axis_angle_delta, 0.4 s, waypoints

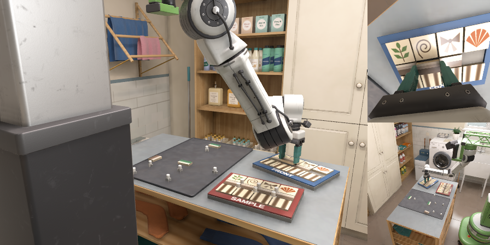R 844 -100 50, 0 0 -100, -33 -95 0, 55. Base. Camera -271 -338 472, 80 55 -24, 56 -83 -2

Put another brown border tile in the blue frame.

position: 0.0 0.0 -0.3; gripper: 5.0
base: 0.0 0.0 0.0
